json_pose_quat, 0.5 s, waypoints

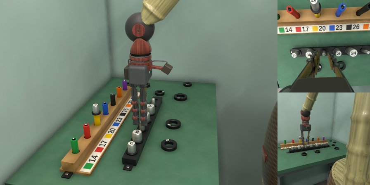R 601 102 876, 1 0 -100, 0 -100 0, 31. Camera 419 789 1268, 24 -88 -40, -97 -25 -3
{"arm": {"position": [0.601, 0.102, 0.876], "rotation": [0.001, 1.000, 0.000, 0.004], "gripper": 0.031}}

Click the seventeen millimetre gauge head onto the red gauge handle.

{"arm": {"position": [0.602, 0.101, 0.847], "rotation": [-0.001, 1.000, -0.001, 0.002], "gripper": 0.008}}
